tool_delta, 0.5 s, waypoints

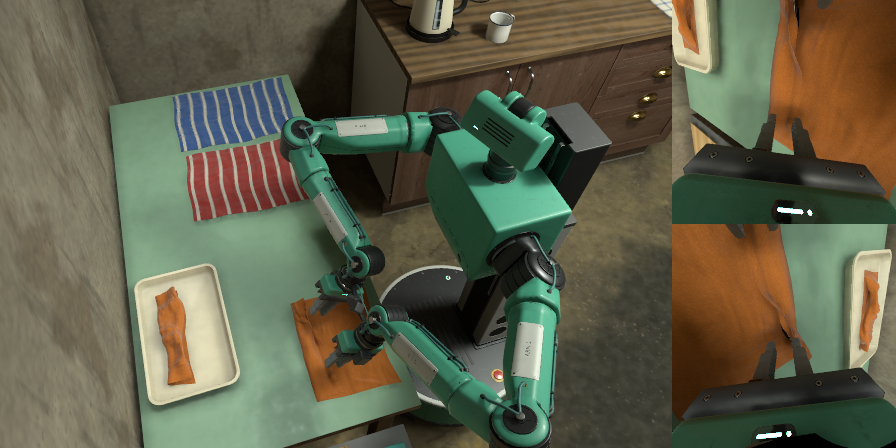R -16 1283 681, -54 82 -19, -79 -57 -24, 24. L 26 1290 544, -55 83 -12, 79 56 24, 24. Base. Camera 2139, 2 80 60, 100 -2 0

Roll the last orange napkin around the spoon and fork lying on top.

R501400440563500502500 L503596434436500497500 B500500500
